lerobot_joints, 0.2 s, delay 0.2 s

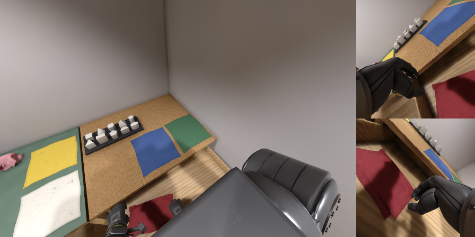R joints -29 24 -52 106 -54 -55 79, 192 -69 733, 8 0 -100, 100 0 8, 14, tips 13 25 105, 18 52 105, 3 52 105, -11 53 102, -23 55 92. L joints -31 19 -30 129 -27 -60 42, 290 114 837, 8 0 -100, -100 0 -8, 29, tips 12 -18 105, 17 -60 105, 3 -60 106, -10 -60 102, -23 -62 91. Torso joints 825. Base. Camera 117 -44 1496, 58 -38 -72, -55 -84 0
{"right_j1.pos": -28.6, "right_j2.pos": 23.7, "right_j3.pos": -52.3, "right_j4.pos": 106.4, "right_j5.pos": -53.6, "right_j6.pos": -55.2, "right_j7.pos": 79.2, "right_grip.pos": 18, "right_thumb_x.pos": 13.0, "right_thumb_y.pos": 25.1, "right_thumb_z.pos": 104.7, "right_index_x.pos": 17.8, "right_index_y.pos": 51.9, "right_index_z.pos": 105.1, "right_middle_x.pos": 3.3, "right_middle_y.pos": 52.2, "right_middle_z.pos": 105.3, "right_ring_x.pos": -10.6, "right_ring_y.pos": 52.8, "right_ring_z.pos": 101.9, "right_little_x.pos": -23.1, "right_little_y.pos": 54.6, "right_little_z.pos": 91.8, "left_j1.pos": -31.0, "left_j2.pos": 18.6, "left_j3.pos": -30.1, "left_j4.pos": 128.6, "left_j5.pos": -27.5, "left_j6.pos": -59.5, "left_j7.pos": 41.7, "left_grip.pos": 36, "left_thumb_x.pos": 12.5, "left_thumb_y.pos": -18.4, "left_thumb_z.pos": 104.5, "left_index_x.pos": 17.3, "left_index_y.pos": -60.1, "left_index_z.pos": 105.2, "left_middle_x.pos": 3.4, "left_middle_y.pos": -60.0, "left_middle_z.pos": 105.5, "left_ring_x.pos": -10.3, "left_ring_y.pos": -60.5, "left_ring_z.pos": 102.3, "left_little_x.pos": -23.3, "left_little_y.pos": -62.0, "left_little_z.pos": 91.3, "t1.pos": 825.0, "forward.pos": 0.0, "left.pos": 0.0, "turn_left.pos": 0.0}

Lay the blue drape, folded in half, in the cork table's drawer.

{"right_j1.pos": -29.9, "right_j2.pos": 25.8, "right_j3.pos": -52.1, "right_j4.pos": 116.2, "right_j5.pos": -49.9, "right_j6.pos": -60.1, "right_j7.pos": 72.6, "right_grip.pos": 17, "right_thumb_x.pos": 12.9, "right_thumb_y.pos": 25.9, "right_thumb_z.pos": 104.5, "right_index_x.pos": 17.8, "right_index_y.pos": 52.7, "right_index_z.pos": 105.5, "right_middle_x.pos": 3.3, "right_middle_y.pos": 52.3, "right_middle_z.pos": 105.9, "right_ring_x.pos": -10.5, "right_ring_y.pos": 52.9, "right_ring_z.pos": 101.8, "right_little_x.pos": -23.1, "right_little_y.pos": 54.2, "right_little_z.pos": 91.8, "left_j1.pos": -31.0, "left_j2.pos": 18.6, "left_j3.pos": -30.1, "left_j4.pos": 128.6, "left_j5.pos": -27.5, "left_j6.pos": -59.6, "left_j7.pos": 41.7, "left_grip.pos": 36, "left_thumb_x.pos": 12.9, "left_thumb_y.pos": -17.7, "left_thumb_z.pos": 104.5, "left_index_x.pos": 17.6, "left_index_y.pos": -60.7, "left_index_z.pos": 104.7, "left_middle_x.pos": 3.3, "left_middle_y.pos": -60.6, "left_middle_z.pos": 105.5, "left_ring_x.pos": -10.3, "left_ring_y.pos": -60.5, "left_ring_z.pos": 102.3, "left_little_x.pos": -23.2, "left_little_y.pos": -62.1, "left_little_z.pos": 91.3, "t1.pos": 824.7, "forward.pos": 0.1, "left.pos": 0.0, "turn_left.pos": 0.0}
